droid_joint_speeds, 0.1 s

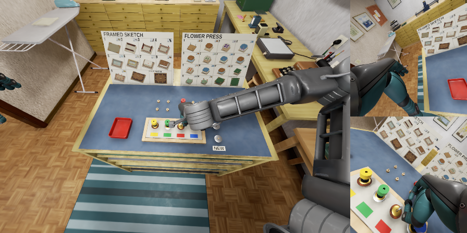R joints 118 51 -121 132 -121 75 -79, 469 -179 948, 0 0 -100, 97 -26 0, 6, tips 18 31 106, 18 61 108, 6 43 65, -10 41 58. L joints 99 53 -61 98 75 -98 40, 560 272 1213, 0 0 -100, -100 0 0, 96, tips 15 12 123, 21 -106 124, 4 -106 125, -13 -107 122. Torso joints 521. Base. Head -24 58. Camera 223 -28 1432, 49 -22 -85, -41 -91 0

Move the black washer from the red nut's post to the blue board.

[-0.03, 0.35, -0.12, -0.23, -0.12, -0.26, -0.47, 1.00, 0.000, 0.000, 0.000, 0.000, 0.000, 0.000, 0.000, 0.000, 0.000, 0.000, 0.000, 0.000, 0.00, 0.00, 0.00, 0.00, 0.00, 0.00, 0.00, 0.00, 0.000, 0.000, 0.000, 0.000, 0.000, 0.000, 0.000, 0.000, 0.000, 0.000, 0.000, 0.000, 0.000, 0.000, 0.000, 0.00, 0.00, 0.00]
